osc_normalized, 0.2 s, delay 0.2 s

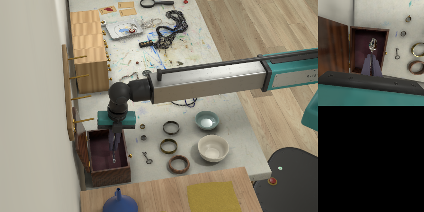R 675 684 107, 10 10 -99, -73 -67 -14, 6. Camera -34 1454 1390, 38 -58 -72, -83 -56 1

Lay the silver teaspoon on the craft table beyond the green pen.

[-0.001, -0.001, 0.010, 0.000, 0.000, 0.000, 0.91]
